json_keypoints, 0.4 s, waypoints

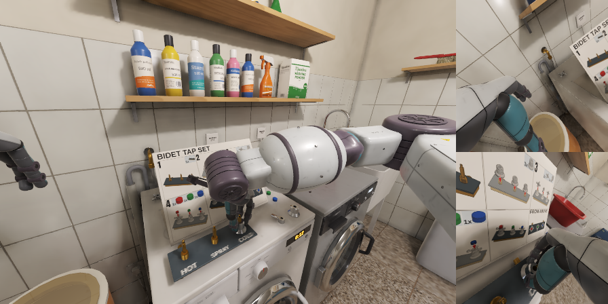R 606 -240 61, 0 0 -100, 57 -82 0, 23, tips 21 34 153, 31 78 154, 5 77 154. L 642 223 262, 0 0 -100, -100 0 0, 119, tips 22 14 152, 30 -130 154, 6 -130 154. Base. Head -25 18. Camera 260 -39 430, 86 -40 -31, -42 -91 0
{"right": {"points": [606.8, -239.6, 180.8, 594.0, -221.8, 60.9, 618.6, -257.5, 60.8], "thumb": [21.0, 33.6, 153.2], "index": [30.9, 77.5, 154.4], "middle": [5.3, 77.1, 153.7]}, "left": {"points": [642.3, 223.2, 382.2, 572.7, 223.1, 262.3, 711.7, 223.2, 262.2], "thumb": [21.5, 13.6, 151.9], "index": [29.9, -129.6, 153.6], "middle": [5.8, -130.1, 154.5]}, "base": [0.0, 0.0, 0.000], "head": [-0.437, 0.320]}

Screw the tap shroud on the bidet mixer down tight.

{"right": {"points": [606.2, -239.0, 180.0, 585.3, -226.3, 60.0, 626.5, -251.4, 59.9], "thumb": [21.0, 30.4, 153.3], "index": [30.9, 80.6, 154.6], "middle": [5.2, 80.6, 153.8]}, "left": {"points": [642.5, 222.9, 382.1, 572.9, 222.7, 262.1, 711.9, 222.9, 262.0]}}
